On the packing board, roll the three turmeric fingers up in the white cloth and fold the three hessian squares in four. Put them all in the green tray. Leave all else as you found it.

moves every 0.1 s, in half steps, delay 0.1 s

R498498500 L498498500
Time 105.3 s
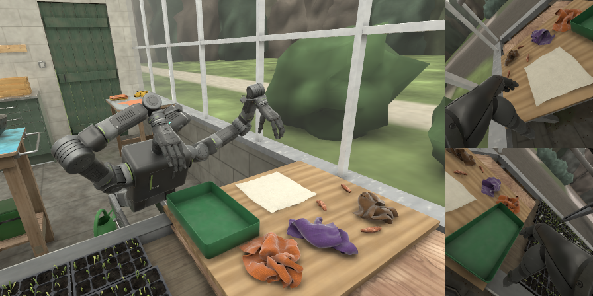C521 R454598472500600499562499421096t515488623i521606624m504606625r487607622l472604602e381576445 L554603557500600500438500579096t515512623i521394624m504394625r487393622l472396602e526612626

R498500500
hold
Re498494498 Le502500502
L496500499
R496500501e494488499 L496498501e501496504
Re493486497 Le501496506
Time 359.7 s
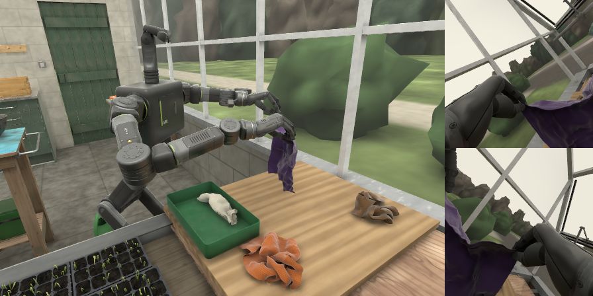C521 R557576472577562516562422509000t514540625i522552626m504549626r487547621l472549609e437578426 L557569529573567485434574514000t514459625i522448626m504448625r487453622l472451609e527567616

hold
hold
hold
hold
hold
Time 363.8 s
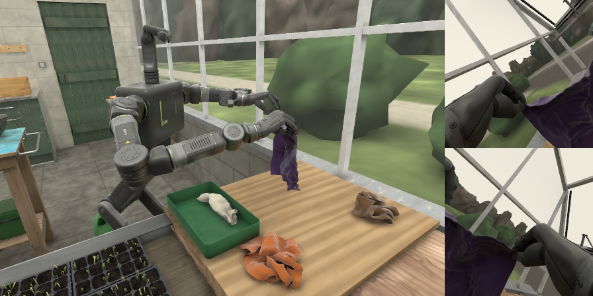C521 R558571469581552528550415514000t514540625i522551626m504549626r487547621l472549609e435579425 L557569529573567485434574514000t514459625i522448626m504448625r487453622l472451609e527567616

hold
hold
R498498502497500505500 L496500503500498502500
R499498504496500511500 L495502505499498504500
R497498507495502517500e504448489 L491504508500496508500
R495500507492502522500 L490506510502496510500
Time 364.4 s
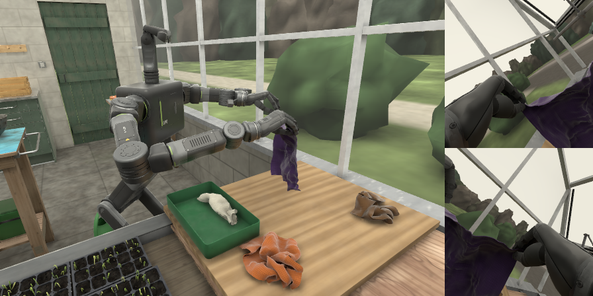C521 R558572470578557527555418515000t514540625i522551626m504549626r487547621l472549609e436572424 L557569530571569486432573513000t514459625i522448626m504448625r487453622l472451609e528568615

R497500507490502524500e511424494 L487506509502494510500
R497500505492502524500 L487506509502494510500
R497502507492502524500 L489508508502494510500
R497500507491502526500 L490508510502494510500
R498500509491502526500 L488506511500494510500
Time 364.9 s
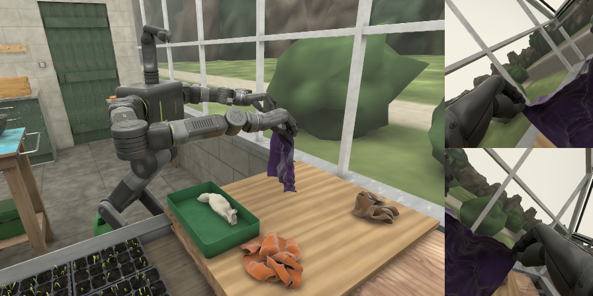C521 R557573471563575520572433520000t514540625i522551626m504549626r487547621l472549609e439551424 L554572532565576491425566511000t514459625i522448626m504448625r487453622l472451609e528568613

R499500506492502524500 L488506511500496510500
R499502506492502524500 L489506508502496510500
R497502507490502524500 L489506508502494512500
R498502509490502524500 L487508509502494512500
R498502509492502524500 L489506508502494510500
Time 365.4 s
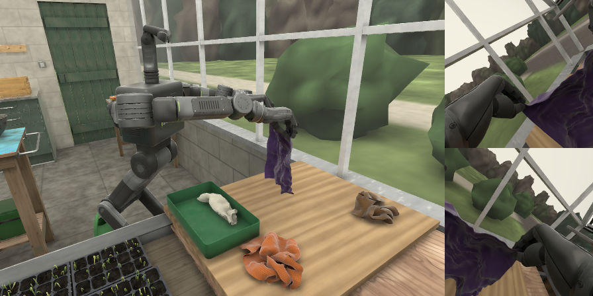C521 R556575472544589512586454523000t514540625i522552626m504549626r487547621l472549609e443537428 L550575534557582494418557507000t514459625i522447626m504448625r487453622l472451609e528569611

R497500507494502520500 L491504508501496506500e502494498
R497498507496500513500 L493502505499498504500e500488502
hold
R498498502 L498498502500500502500
L498500502
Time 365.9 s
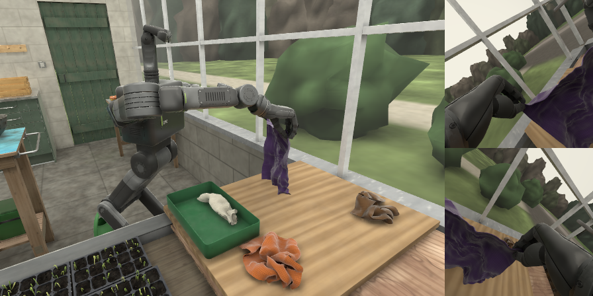C521 R556576473533594509591466524000t514540625i522552626m504549626r487547621l472549609e446534431 L549576536553585496416553505000t514459625i522447626m504448625r487453622l472451609e528568611

hold
hold
R498498500 L498498500
R496498499500502500500 L498498498 B500500501
R495498495 L497498496 B500499503
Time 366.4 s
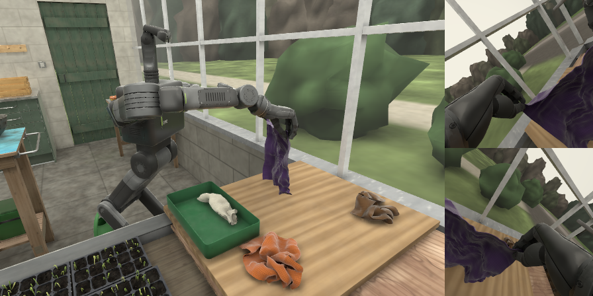C521 R556576472533594509591466523000t514540625i522552626m504549626r487547621l472549609e446534431 L549576536553585496415553506000t514459625i522447626m504448625r487453622l472451609e528568611

R493496493498502500500 L497498493500502500500 B500499506
R492498489500504500500 L498496490 B500499507
R489498488500504500500 L498496488500504498500 B500499509
R487498486500504500500 L497498486500504498500 B500498510
R487496484500504500500 L497498486500504500500 B500498512
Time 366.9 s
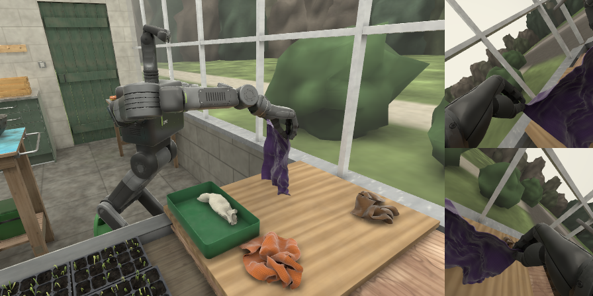C521 R556576472533594508591466523000t514540625i522552626m504549626r487547621l472549609e447534429 L549576535553585496416553506000t514459625i522447626m504448625r487453622l472451609e526568611

R484496481500506500500 L497498482500506500500 B499498513
R484496479500506500500 L496498478498508500500 B499497515
R481496477500506500500 L496498478498508500500 B500497516
R481498473498506500500 L497498476500506500500 B500497518
R480500471500508500500 L499498474500506500500 B500497519
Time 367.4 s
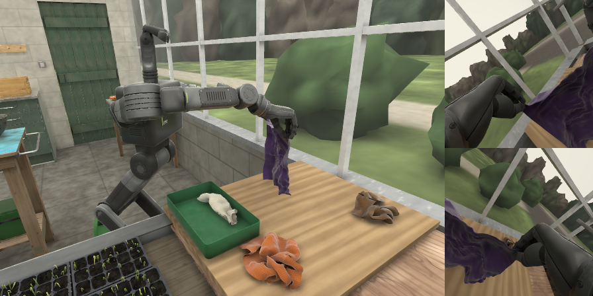C521 R556576472533594508591466523000t514540625i522552626m504549626r487547621l472549609e448535426 L549576535553585496415553506000t514459625i522447626m504448625r487453622l472451609e522568613

R479498474500508500500e473496489 L495498473500508500500e503494485 B500496520
R476498470500508500500 L495496473500510500500 B500496520
R475496468500508500500 L494498471500510500500 B499496521
R475498466500510500500 L494498471500508498500 B499496522
R475498468498510500500 L496498470500508498500 B500496523
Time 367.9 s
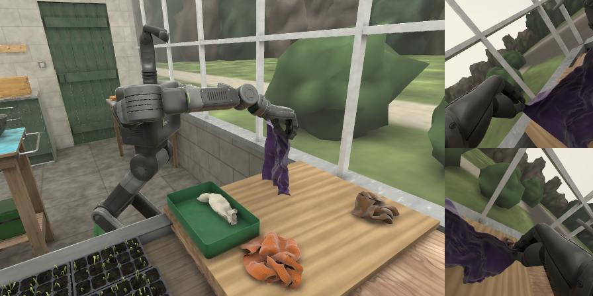C521 R556576472533594509591466523000t514540625i522552626m504549626r487547621l472549609e449535422 L549576535553585496415553506000t514459625i522447626m504448625r487453622l472451609e517568614

R475498468498510500500 L496498468498510500500 B500496523
R475498468500508500500 L498498468498510500500 B500496524
R473498467500508500500 L496498468500510500500 B500496524
R473496465500510500500 L493498467500510500500e504494481 B500496524
R475496464500510500500 L494498469500510500500 B499496524
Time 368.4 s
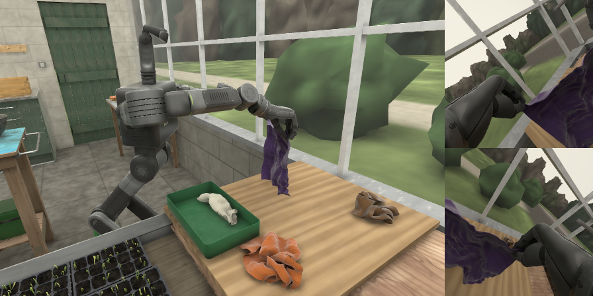C521 R556576472533594508591466523000t514540625i522552626m504549626r487547621l472549609e452537418 L549576535553585496415553506000t514459625i522447626m504448625r487453622l472451609e512567615

R475496466500510500500e469502486 L496498468500510500500 B499496524
R473496468500510500500 L496496470500510500500 B500496524
R475498468500508500500 L494498471498510500500 B500496523
R478500470498508500500 L496500470498508500500 B500496522
R478498470498510500500 L497498472500508498500 B500496521
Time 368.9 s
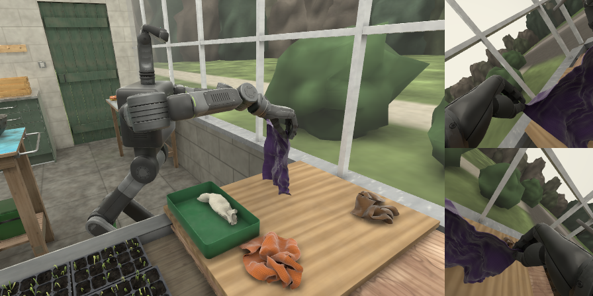C521 R556576472533594509591466523000t514540625i522552626m504549626r487547621l472549609e455539415 L549576535552585496415553505000t514459625i522447626m504448625r487453622l472451609e506567616

R476496472500508500500 L495496473500508498500 B500496521
R476498472500508500500 L495496474500508500500 B499497520
R479498474500508500500 L495498476500508500500 B499497519
R481496477500506500500 L496498478500508500500 B500497518
R482496479500506500500 L496498478500506500500 B500497517
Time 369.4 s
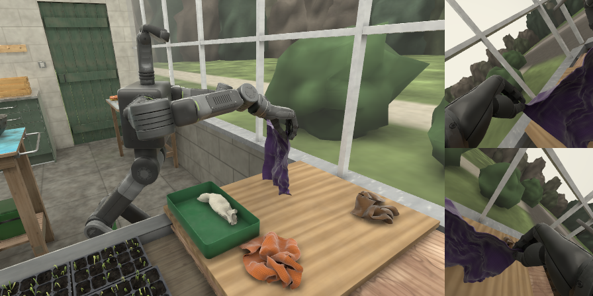C521 R556576472534594509591465523000t514540625i522552626m504549626r487547621l472549609e457543412 L549576536553585497415553505000t514459625i522447626m504448625r487453622l472451609e501568616

R484498479500506500500 L498498480500506500500e504494487 B500497515
R484498481500506500500 L497498482500506500500e504492489 B500498513
R484496483 L495496485498506498500 B500498511
R488496488498504500500 L496498489 B499498510
R490496490 L496498491500502500500 B499498509
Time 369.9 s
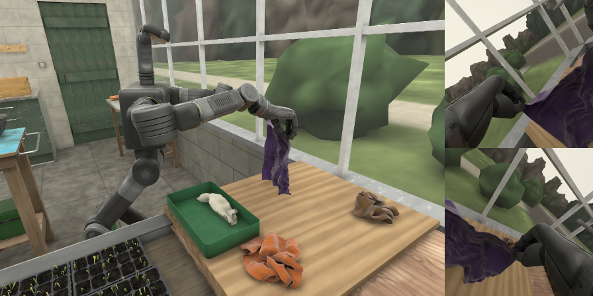C521 R556576472533594509591465524000t514540625i522552626m504549626r487547621l472549609e459545410 L549576535553585496416553505000t514459625i522447626m504448625r487453622l472451609e498567616

R490498492500504500500 L497498493500502500500 B500499508
R493498493 L499496494500502500500 B500499505
L500498498500502500500 B500499504
R496496501
R496496501
